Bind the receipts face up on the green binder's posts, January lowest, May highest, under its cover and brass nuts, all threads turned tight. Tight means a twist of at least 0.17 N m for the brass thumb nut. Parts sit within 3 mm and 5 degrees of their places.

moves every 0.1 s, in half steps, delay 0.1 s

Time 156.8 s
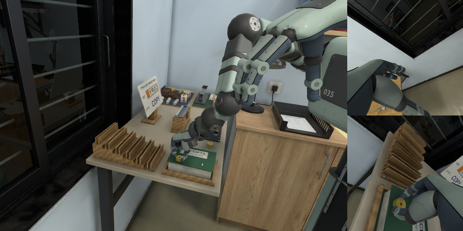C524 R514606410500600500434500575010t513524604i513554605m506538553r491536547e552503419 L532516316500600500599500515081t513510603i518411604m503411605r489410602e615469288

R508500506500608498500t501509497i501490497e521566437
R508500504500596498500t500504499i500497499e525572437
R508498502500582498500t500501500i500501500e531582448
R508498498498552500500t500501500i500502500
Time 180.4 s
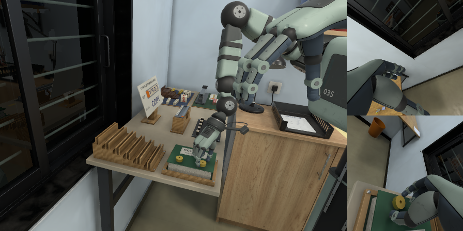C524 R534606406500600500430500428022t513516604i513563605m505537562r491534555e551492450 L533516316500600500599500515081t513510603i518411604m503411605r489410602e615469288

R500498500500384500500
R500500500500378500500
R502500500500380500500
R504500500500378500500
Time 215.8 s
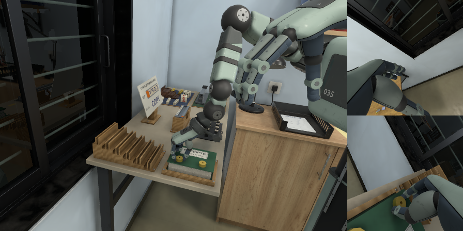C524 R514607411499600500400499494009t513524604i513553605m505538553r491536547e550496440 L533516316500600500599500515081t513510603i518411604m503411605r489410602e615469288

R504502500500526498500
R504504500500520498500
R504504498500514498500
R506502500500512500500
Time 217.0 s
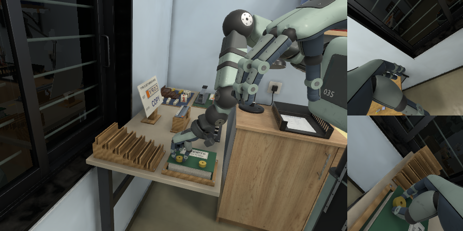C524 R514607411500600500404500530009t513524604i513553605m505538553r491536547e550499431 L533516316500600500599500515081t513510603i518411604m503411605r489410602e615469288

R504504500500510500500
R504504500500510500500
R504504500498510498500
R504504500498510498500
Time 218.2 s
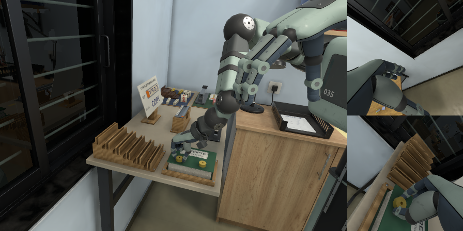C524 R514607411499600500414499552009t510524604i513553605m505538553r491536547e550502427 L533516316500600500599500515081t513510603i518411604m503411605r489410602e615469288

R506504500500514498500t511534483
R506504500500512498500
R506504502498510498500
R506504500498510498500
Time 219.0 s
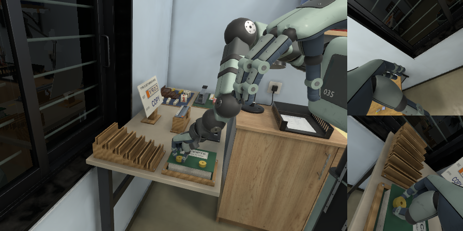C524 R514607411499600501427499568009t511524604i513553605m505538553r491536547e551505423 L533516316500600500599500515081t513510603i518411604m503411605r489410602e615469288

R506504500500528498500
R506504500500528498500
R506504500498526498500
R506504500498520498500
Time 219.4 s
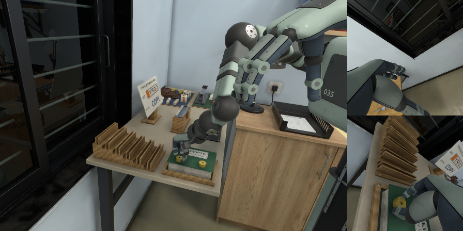C524 R514607411499600501441499581009t511524604i513553605m505538553r491536547e551508421 L533516316500600500599500515081t513510603i518411604m503411605r489410602e615469288

R506506500498514498500
R506504500498512498500
R506504500500510498500
R506504500500510498500
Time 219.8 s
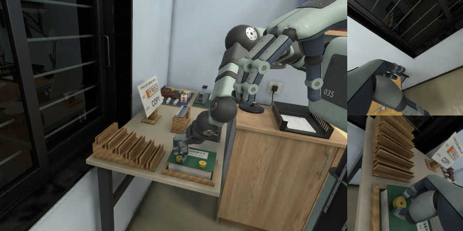C524 R514607411499600500449499586009t511524604i513553605m505538553r491536547e551509420 L533516316500600500599500515081t513510603i518411604m503411605r489410602e615469288

R506504500498510498500t512535483
R506504500498510498500
R506506500498512498500
R506504500498512498500
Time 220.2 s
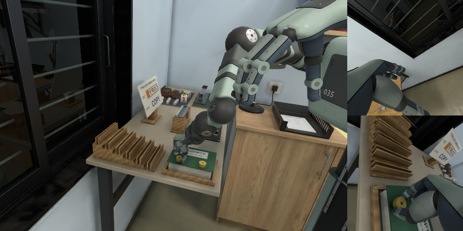C524 R514607411499600501455499589009t510524604i513553605m505538553r491536547e551510419 L533516316500600500599500515081t513510603i518411604m503411605r489410602e615469288

R506504500498510498500
R502500502500498500500
hold
Rt514535482
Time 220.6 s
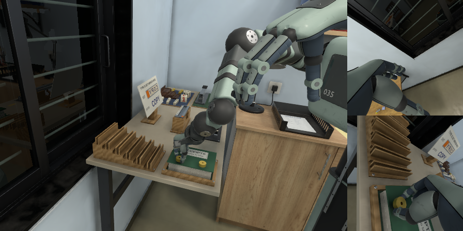C524 R514607411499600501456499590009t509524604i513553605m505538553r491536547e552511418 L533516316500600500599500515081t513510603i518411604m503411605r489410602e615469288

hold
hold
R502498502500498500500t510524491i503478491
R502498502500494500500t502506499i500495499e502494496
R500498502498492500500t499500500i498500500e504486494
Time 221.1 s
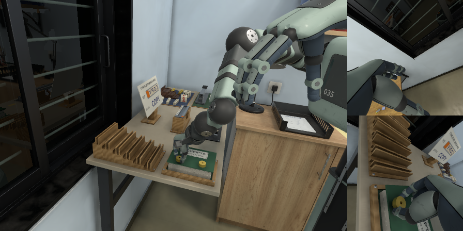C524 R515607411499600501455499589009t512524604i518553606m505538553r491536547e552511418 L533516316500600500599500515081t513510603i518411604m503411605r489410602e615469288

R500496500498492500500t498499500i495501500
R502496502500494500500
R502496502500494500500t500500499i499500499
Rt501497499i500503499
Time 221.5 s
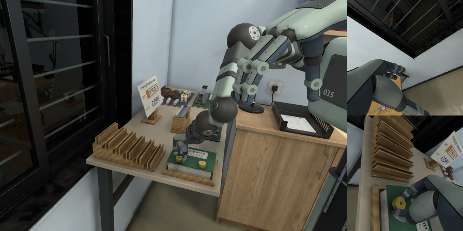C524 R514607411499600501450499586013t510522605i513555606m505538553r491536547e552508418 L532516316500600500599500515081t513510603i518411604m503411605r489410602e615469288

R504496502500496500500t502493499i500507499m500499503r500499503
Rt502493500i499509499m500500505r500499504
Rt502496501i500505500m500500505r500499505
Rt501499501m500500505r500499505
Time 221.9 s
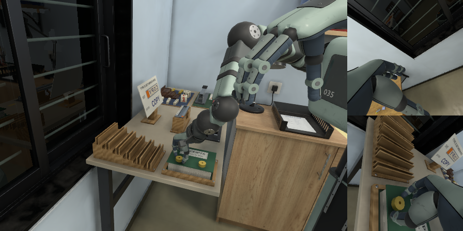C524 R514606411500600501448499585022t511515604i513563605m505537556r491535550e552507418 L533516316500600500599500515081t513510603i518411604m503411605r489410602e615469288

Rt501501500i500499500m500499504r500499504
Rm500499504
hold
R502500504
hold
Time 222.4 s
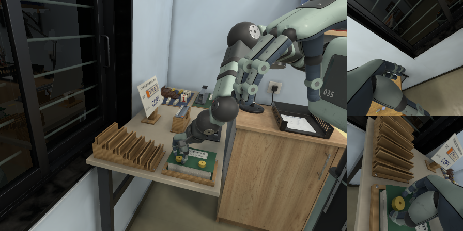C524 R514607411500600501448499585021t512516604i513563605m505536562r491534555e552507418 L533516316500600500599500515081t513510603i518411604m503411605r489410602e615469288

hold
hold
R502482502
R504470502500494500500
R508474500500480500500
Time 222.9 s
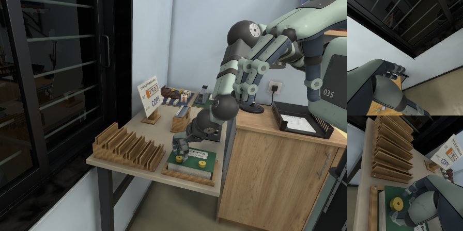C524 R514604411500600501447499585021t512516604i513563605m505536562r491534555e552506418 L533516316500600500599500515081t513510603i518411604m503411605r489410602e615469288

R512486501500464500500
R516492499500446500500
R518496497500432500500
R520496497500420500500
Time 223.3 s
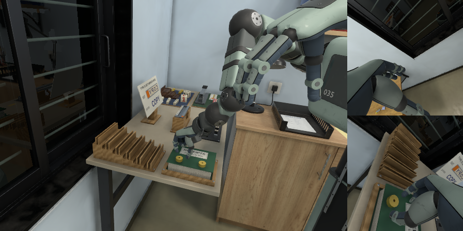C524 R517602410500600501423499564021t512516604i513563605m505536562r491534555e553499422 L533516316500600500599500515081t513510603i518411604m503411605r489410602e615469288

R524494495500414500500
R524494495498412500500
R524496497498412500500
R524496497500412500500
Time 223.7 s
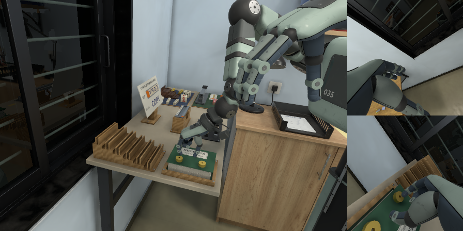C524 R522601409500600500400500505021t512516604i513563605m505536562r491534555e553491431 L533516316500600500599500515081t513510603i518411604m503411605r489410602e615469288

R522498497500414500500
R522500495500412500500
R522502495500412502500
R522502493500408502500
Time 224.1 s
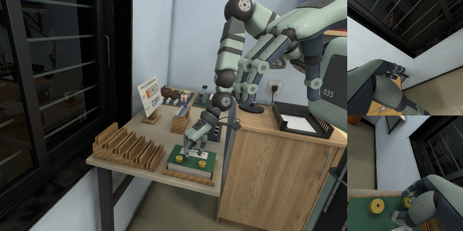C524 R526601408500600501417500445021t512516604i513563605m505536562r491534555e553488449 L533516316500600500599500515081t513510603i518411604m503411605r489410602e615469288

R522504493500408500500
R522504493500414500500
R522504495500422500500e494516506
R518504495500434500500e492516496
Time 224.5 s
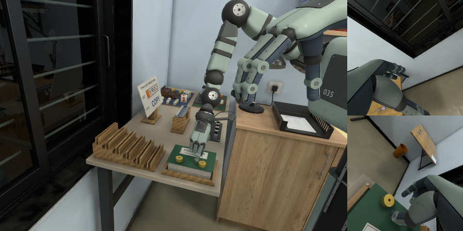C524 R531602406499600500467500406021t512516604i513563605m505536562r491534555e553490455 L533516316500600500599500515081t513510603i518411604m503411605r489410602e615469288

R514502497500448500500
R512502499500462500500
R510502501500476500500
R506500500500488500500
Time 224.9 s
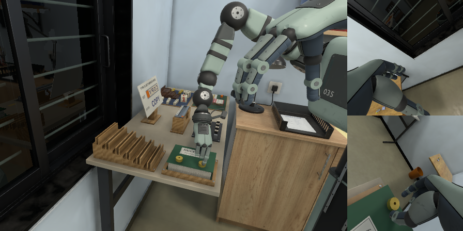C524 R534603406499600500502500400021t512516604i513563605m505536562r491534555e552492453 L533516316500600500599500515081t513510603i518411604m503411605r489410602e615469288

hold
hold
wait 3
R500500498
hold
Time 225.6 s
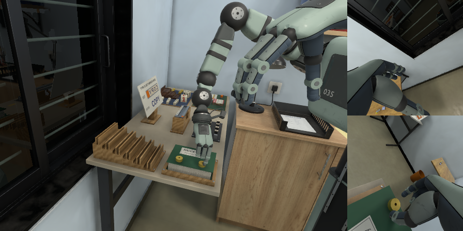C524 R534603405500600500505500400021t512516604i513563605m505536562r491534555e552493453 L533516316500600500599500515081t513510603i518411604m503411605r489410602e615469288

hold
R502498502
hold
R502500502500496500500
R502504502500490500500
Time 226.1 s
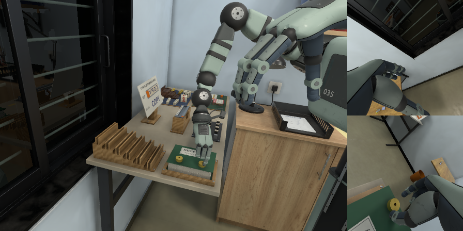C524 R534603405500600500505500400021t512516604i513563605m505536562r491534555e552493452 L533516316500600500599500515081t513510603i518411604m503411605r489410602e615469288

R502508502500482500500
R502514500500474500500
R502516500500470500500
R502512500500474500500
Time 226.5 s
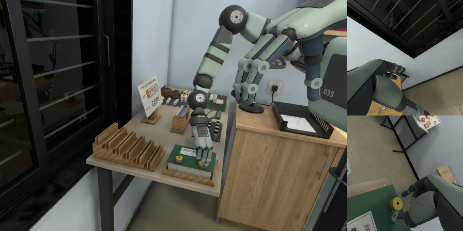C524 R534605405500600500521500402021t512516604i513563605m505536562r491534555e551495451 L533516316500600500599500515081t513510603i518411604m503411605r489410602e615469288

R502506500500484500500
hold
hold
hold
R502500502
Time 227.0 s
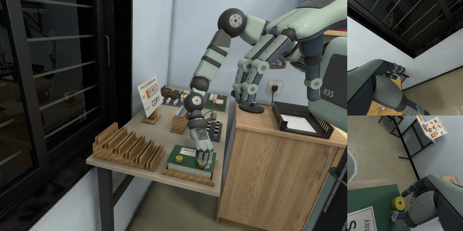C524 R534607405500600500530500405021t512516604i513563605m505536562r491534555e550498448 L533516316500600500599500515081t513510603i518411604m503411605r489410602e615469288

R502504502
hold
R502502502
Rt500504500i500496500
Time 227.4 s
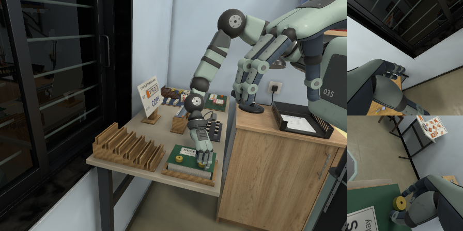C524 R534607405500600500530500405021t512516604i513563605m505536562r491534555e549498448 L533516316500600500599500515081t513510603i518411604m503411605r489410602e615469288

R502500500
R502500500
Rt500504500i500497500
Ri500497500
R502502502t500504500i500497500
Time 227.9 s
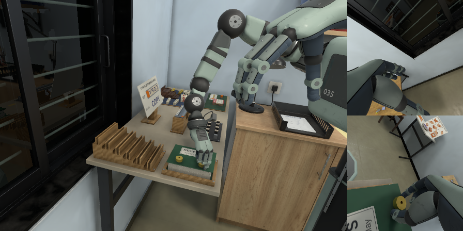C524 R534607405500600500530500405015t512519604i513558605m505536562r491534555e549498448 L533516316500600500599500515081t513510603i518411604m503411605r489410602e615469288

Rt500504500i500497500
Rt500504500i500496500
Rt500505500i500501500
Rt500505500
Rt500506500
R502504500t500506500
Rt500507499
R502502498t500508499
Rt500509499i500501500
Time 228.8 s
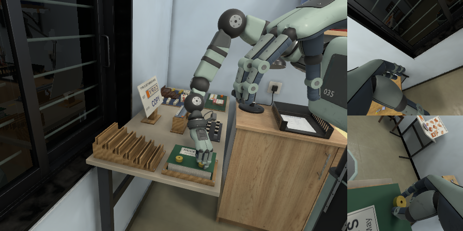C524 R534607406500600501530501405011t513524605i513558605m505536562r491534555e549498448 L533516316500600500599500515081t513510603i518411604m503411605r489410602e615469288

Rt500509498i500495499
Rt502521492i502482495m500500498r500500498
R504502498t504533484i505471488m500500497
Rt505535481i506469485r500500497
Rt505536481i506469485m500500497
Rr500500498
Rt504535482m500500497r500500498
Rr500500498
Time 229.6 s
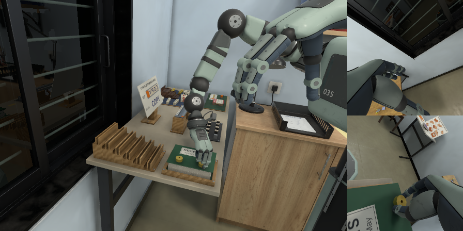C524 R533607406500600500530500405007t513527605i513556605m505536558r491534551e549498448 L533516316500600500599500515081t513510603i518411604m503411605r489410602e615469288

hold
Rm500500497r500501498
R504500498498510500500
R504502498498522500500
R504502498500538500500m500501499r500501499
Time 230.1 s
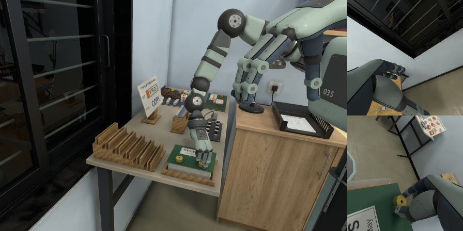C524 R534607406500600500525500403007t512527605i513556605m506536554r491535548e550498449 L533516316500600500599500515081t513510603i518411604m503411605r489410602e615469288

R502502498500552500500
R502500498498558500500
R500500498498558500500t511535482m500501499r500501499
R498500498498548500500
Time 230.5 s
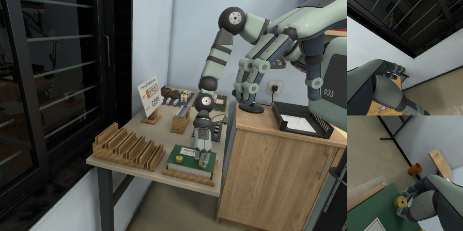C524 R534607406500600500489500401006t506528604i514556605m505537553r491535548e550496453 L533516316500600500599500515081t513510603i518411604m503411605r489410602e615469288

R498500498500536500500
R498502498500530500500
R498502500500528502500t515535482
R498500500500522502500
